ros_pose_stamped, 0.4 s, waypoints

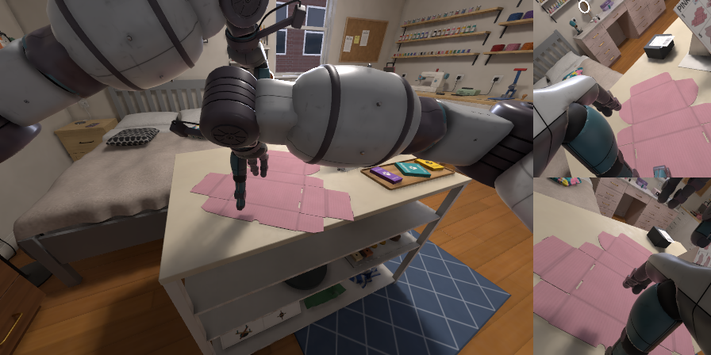R 677 52 917, 5 2 -100, 97 -24 4, 119, tips 21 -14 152, 30 130 154, 6 130 155. L 788 33 1071, 0 0 -100, -100 0 0, 119, tips 22 14 152, 30 -130 154, 6 -130 154. Base. Head 1 32. Camera 286 2 1185, 85 2 -53, 2 -100 0
right_pose: {position: {x: 0.6768, y: 0.0522, z: 0.9172}, orientation: {x: 0.787, y: 0.617, z: 0.024, w: 0.009}}
right_gripper: {position: 0.1190}
right_thumb: {thumb_x: 0.0213, thumb_y: -0.0136, thumb_z: 0.1519}
right_index: {index_x: 0.0299, index_y: 0.1296, index_z: 0.1536}
right_middle: {middle_x: 0.0058, middle_y: 0.1303, middle_z: 0.1545}
left_pose: {position: {x: 0.7880, y: 0.0335, z: 1.0710}, orientation: {x: 0.707, y: -0.707, z: -0.001, w: 0.000}}
left_gripper: {position: 0.1190}
left_thumb: {thumb_x: 0.0215, thumb_y: 0.0136, thumb_z: 0.1519}
left_index: {index_x: 0.0299, index_y: -0.1296, index_z: 0.1536}
left_middle: {middle_x: 0.0058, middle_y: -0.1301, middle_z: 0.1545}
base: {forward: 0.0000, left: 0.0000, turn_left: 0.000}
head: {pan: 0.020, tilt: 0.558}

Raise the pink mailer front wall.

right_pose: {position: {x: 0.6743, y: 0.0642, z: 0.9200}, orientation: {x: 0.786, y: 0.616, z: 0.032, w: 0.036}}
right_thumb: {thumb_x: 0.0212, thumb_y: -0.0135, thumb_z: 0.1519}
left_pose: {position: {x: 0.7882, y: 0.0334, z: 1.0713}, orientation: {x: 0.707, y: -0.707, z: 0.000, w: 0.000}}
base: {forward: 0.0001, left: -0.0001, turn_left: 0.000}
head: {pan: 0.021, tilt: 0.559}
